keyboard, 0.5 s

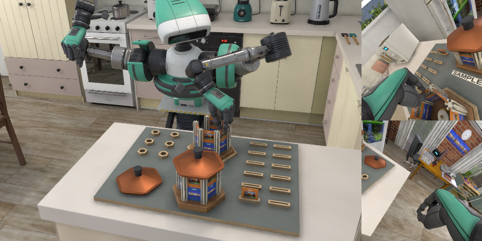R -403 431 1300, 0 100 0, -38 0 -92, 0, tips 13 41 123, 19 51 125, 6 44 68, -10 41 60, -21 40 55. L 124 585 1038, 12 99 -2, -75 10 65, 0, tips 15 -38 125, 16 -56 126, 7 -44 65, -10 -41 58, -22 -41 52. Base. Camera 718, -1 47 88, 100 3 0

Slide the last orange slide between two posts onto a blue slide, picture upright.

L> z3 thumb 0 4 0 index -1 -5 0 middle 0 2 5 ring 0 0 5 little 0 1 3
